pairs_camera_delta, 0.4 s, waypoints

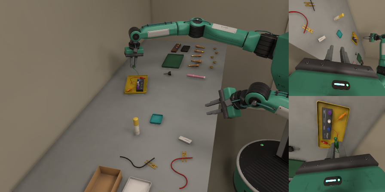R -71 -195 1563, -7 82 57, -96 10 -26, 13. L 266 53 1001, -59 27 76, -12 -96 25, 24. Camera 832, -7 -83 -55

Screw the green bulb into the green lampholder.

R: position x=-12 y=+60 z=+21 rotation rx=+0.0 ry=-1.7 rz=+2.6 grip=-13 | L: position x=+0 y=+0 z=+0
